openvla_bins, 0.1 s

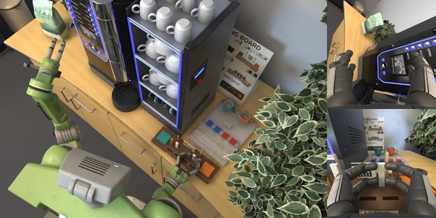R 149 232 1483, 63 -70 33, 78 55 -31, 13, tips 18 -15 131, 18 14 131, -18 14 131, -18 -14 130. L -467 -222 1300, -8 -60 80, 45 -74 -51, 126, tips 18 74 147, 18 -74 147, -18 -74 147, -18 74 147. Base. Camera 1493, -2 -45 -89

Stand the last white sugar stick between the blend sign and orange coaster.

128 128 128 128 128 128 33 128 128 128 128 128 128 128 128 128 128 128 128 128 128 128 128 128 128 255 128 128 128 128 128 128 128 128 128 128 128 128 128 128 128
